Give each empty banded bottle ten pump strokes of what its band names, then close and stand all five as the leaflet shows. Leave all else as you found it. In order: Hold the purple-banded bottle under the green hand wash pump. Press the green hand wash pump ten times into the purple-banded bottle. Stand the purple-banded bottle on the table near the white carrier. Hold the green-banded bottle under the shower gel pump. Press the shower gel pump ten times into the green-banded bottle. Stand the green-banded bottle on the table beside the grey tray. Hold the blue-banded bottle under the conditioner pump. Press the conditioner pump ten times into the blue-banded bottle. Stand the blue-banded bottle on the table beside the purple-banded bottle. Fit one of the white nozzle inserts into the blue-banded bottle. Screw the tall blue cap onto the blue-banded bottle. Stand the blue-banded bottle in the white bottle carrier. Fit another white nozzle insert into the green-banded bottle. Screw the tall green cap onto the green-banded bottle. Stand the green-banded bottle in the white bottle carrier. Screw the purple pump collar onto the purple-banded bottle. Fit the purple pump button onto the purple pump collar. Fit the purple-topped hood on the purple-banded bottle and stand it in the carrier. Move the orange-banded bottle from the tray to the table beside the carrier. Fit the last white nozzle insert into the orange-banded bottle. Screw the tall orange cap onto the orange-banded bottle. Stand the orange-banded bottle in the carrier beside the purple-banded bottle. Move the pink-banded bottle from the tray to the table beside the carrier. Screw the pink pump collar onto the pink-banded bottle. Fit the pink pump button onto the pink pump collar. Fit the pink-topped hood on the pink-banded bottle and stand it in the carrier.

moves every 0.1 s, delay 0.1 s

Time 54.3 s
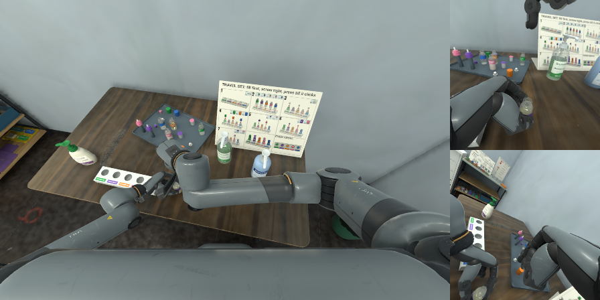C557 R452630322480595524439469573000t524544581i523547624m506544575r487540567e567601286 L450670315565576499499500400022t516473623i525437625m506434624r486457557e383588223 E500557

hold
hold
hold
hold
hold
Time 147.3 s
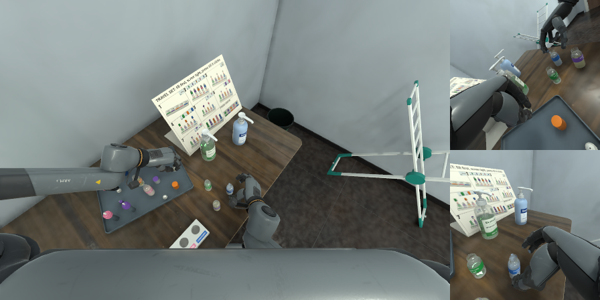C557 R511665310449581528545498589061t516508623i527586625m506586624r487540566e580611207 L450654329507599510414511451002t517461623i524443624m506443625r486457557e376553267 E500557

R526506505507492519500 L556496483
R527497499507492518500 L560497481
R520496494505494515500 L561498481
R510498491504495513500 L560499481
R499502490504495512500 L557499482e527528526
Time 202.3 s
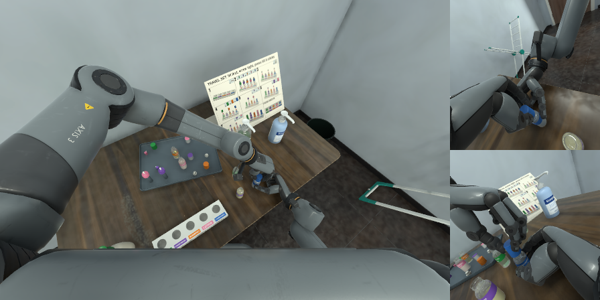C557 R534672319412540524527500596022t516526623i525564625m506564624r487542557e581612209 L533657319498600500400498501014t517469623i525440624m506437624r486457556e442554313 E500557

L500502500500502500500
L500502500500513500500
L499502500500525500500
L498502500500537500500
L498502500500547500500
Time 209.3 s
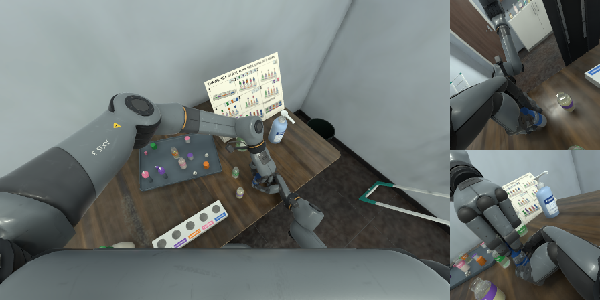C557 R534672319412541524527500596022t517525624i525564625m506563624r487542557e581612209 L532657319500600501446499584012t518473623i524446624m506441625r487459557e454567309 E500557

L500500503500511501500t500499500i500500501m500501500r500501501
L500500502501503501500t500501500i500499500m500499500
Ri498476491m500480491 Lt500501500i500499500m500499500
Lt500502499i500499499m500499499
Lt500502499i500498499m500498499
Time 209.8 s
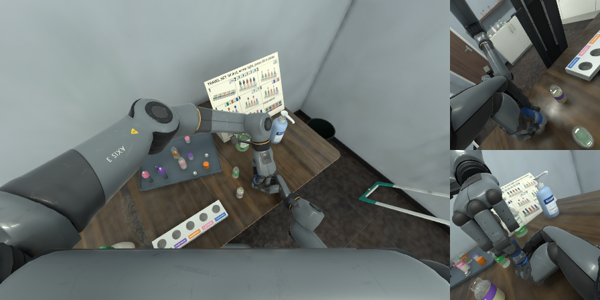C557 R534672319412541524527500596022t517526624i525564626m506563625r486543557e582611209 L532657319500600502467498594017t518475623i524443625m506439625r487459558e462568307 E500557

Lt499507500i501487499m500490499r500501503
Lt499507501i502482499m500486499r500501506
Lt499503501i502482499
Lt500499500i501494500m500497500r500500505
L500500499500493500500i500501501
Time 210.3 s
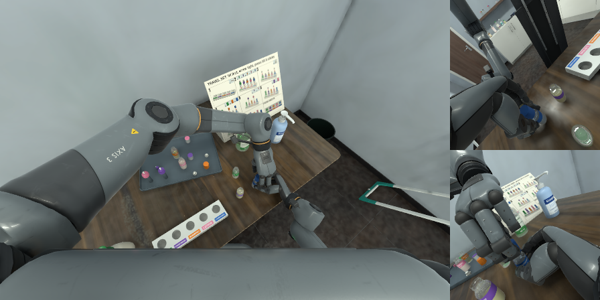C557 R534672319412541524527500596022t517525624i525563626m506563625r486543557e582611209 L532657320500600502467498594040t517482624i526426624m506426624r487460563e462568307 E500557

L500500499500481500500i500504501m500502501r500500503
L500501499500468500500
L500501499500457500500m500501500e462489508
L501499499500452499500
L502499499501450499500
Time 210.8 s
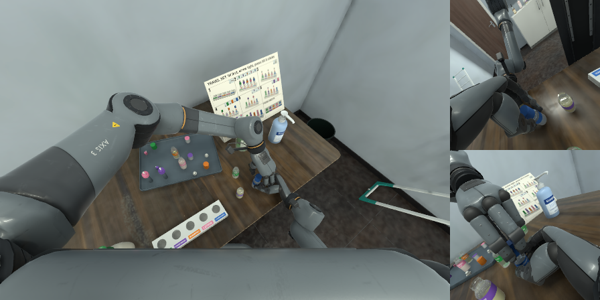C557 R534672319412540524527500596022t517525624i525563626m506563625r486543557e582611209 L533658319498600502428497570036t517480623i526427625m506427625r487460567e450565310 E500557

Rt504539484i498476491 L503500499501449500500
L503499499500449500500
L504499498500450499500
L503499499500449499500e565441493
L500499503501454500500t500496500i500503500m500503500e558458487
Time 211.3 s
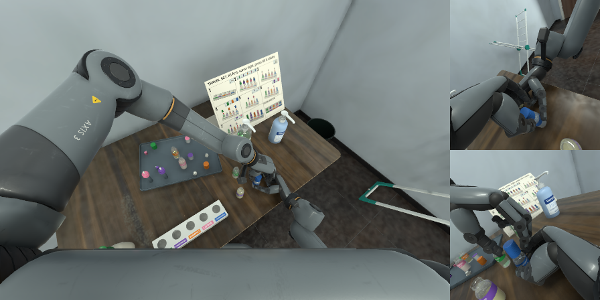C557 R534672319412541524527500596022t516525624i525563626m506563625r486543557e582611209 L535657318498600499402498481036t517480623i526427625m506427624r487460567e452545313 E500557

L498500505502463501500t500492499i500504499m500504499r500500499e536482489
L497501503502475501500t500499500i500502500m500502500r500499500e518495494
L497501501501489501500t500497500i500504500m500504500
Lt500503501
Li500504500m500504500
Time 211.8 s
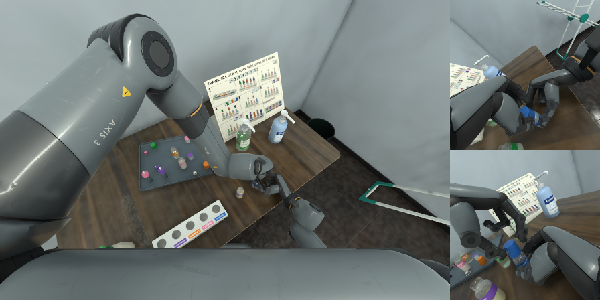C557 R534672319412540524527500596022t516525624i525563626m506563625r486543557e582611209 L534657319498600498429498430028t517476623i526431624m506431624r487459567e468534309 E500557

Li500504500m500504500
Li500504500m500504500r500501500
Li500504500m500504500
L501500500i500504500m500504500
L501500500i500504500m500504500
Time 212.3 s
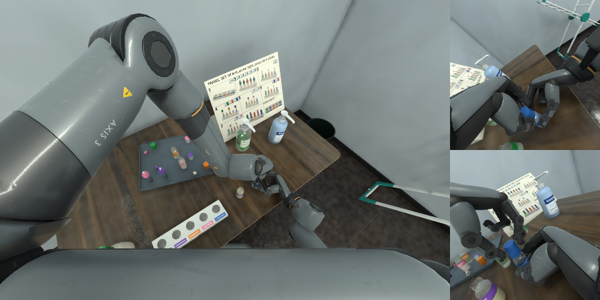C557 R534672319412540524527500596022t516525624i525563626m506563625r486543557e582611209 L534657319498600499429498430024t517478624i525437624m506437624r487460567e469534309 E500557

Li500505500m500502500
Li500505500m500499500
Li500505500
Li500505500
Lt500489498i500504498m500504498r500500499
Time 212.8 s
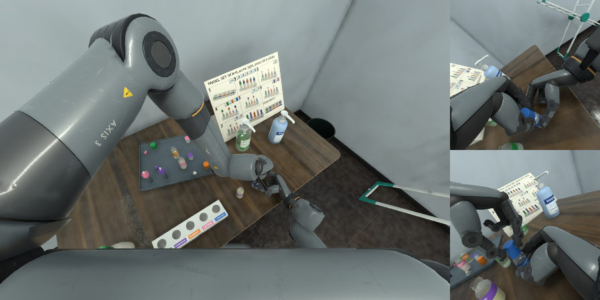C557 R534672319412540524526500596022t516525624i525563626m506563625r486543557e582611209 L534657319498600499429498430020t517478624i524444625m506439625r487460567e469534309 E500557

Lt502476494i499509496m500510496r500500497
Lt503467488i499514493m500515493
L500500500500507500500t502476492i499512495m500512495r500500497e487506505
L499500500500519500500t502477493i499513495m500513495r500500497e470515510
L498500501500520500500t502476492m500514494r500500497e469515509
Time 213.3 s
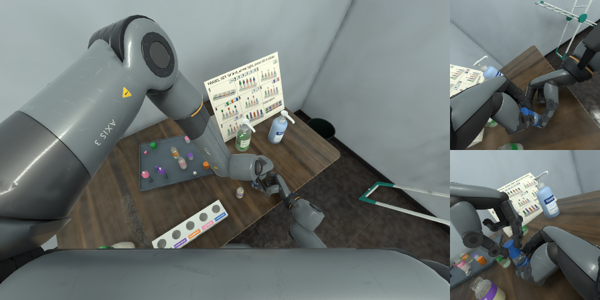C557 R534672319412540524527500596022t516525624i525563626m506563625r486543557e581611209 L534657319498600499426498433012t518472623i524446624m506440624r487460564e466535310 E500557

Lt502472490i499514494m500516493r500500497
L500500501500503500500t503468487i499516492m500517491r500500497
Lt503466486m500518491
Lr500499498
L499500500500509499500t503467486
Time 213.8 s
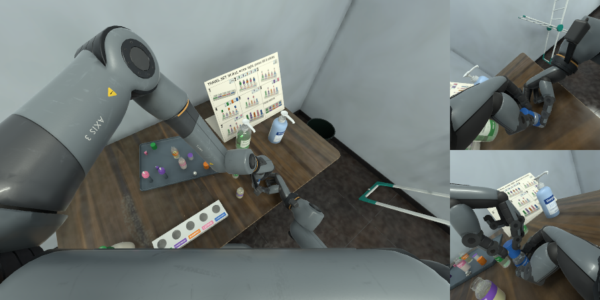C557 R534672319412540524527500596022t516525624i525563626m506563625r486543557e581612209 L534657319497600500415498448011t518472623i524447624m506440624r487460559e459539312 E500557

L499500499499530499500
L498501499499546500500r500499499
L496501501500550500500
L496501502500551500500
L497501503499551500500r500499499
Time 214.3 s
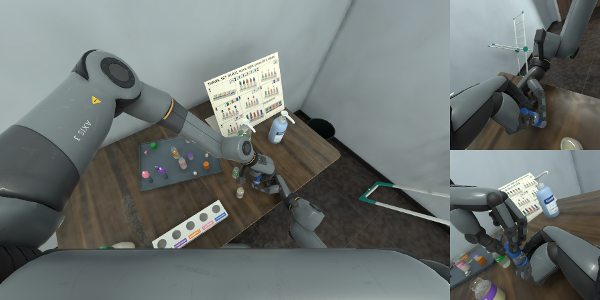C557 R534672319412541524527500596022t516525624i525563626m506563625r486543557e582611209 L534657318498600501400498504011t518472623i524448624m506440624r487458557e446551313 E500557

L498501503499551500500
L498501503500551500500
L499501503500547500500
L499501503500539500500
L500500503500527501500t501481494i499508496m500511495
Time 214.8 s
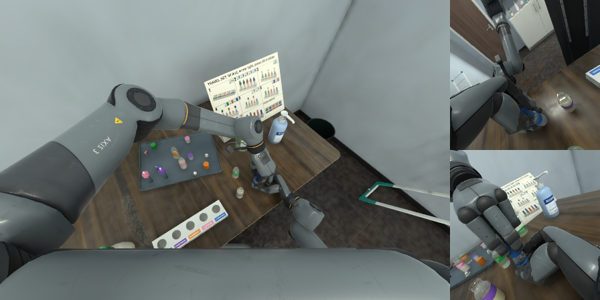C557 R534672319412540524527501596022t517525624i525564626m506563625r486543557e582611209 L532657319500600502445498583011t518471623i524447624m506440624r486457556e456563310 E500557

L500500502500512501500t500498500i500501500m500501500
Lt500501500i500499500m500499500
Lt500501500m500499500
Lt500502499i500499499m500499499
Li500499499m500499499
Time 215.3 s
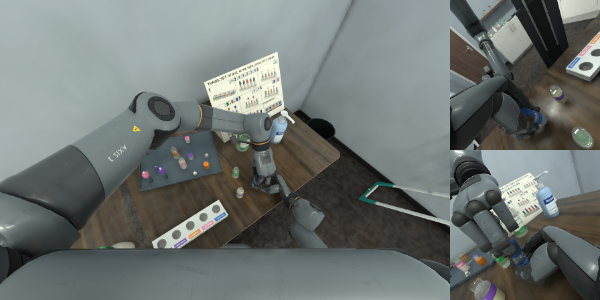C557 R535672319412540524527501596022t517525624i525563626m506563625r486543557e582611209 L532657319500600502466499594016t518473623i524444624m506437625r486457556e463565308 E500557

Lt500507500i501488500m500493500r500501503
Lt500507501i502482500m500489500r500502506
Lt499504501i502482500m500490500r500502508
Li501492500m500496500
L501500500500495500500i500500501m500501500r500500504
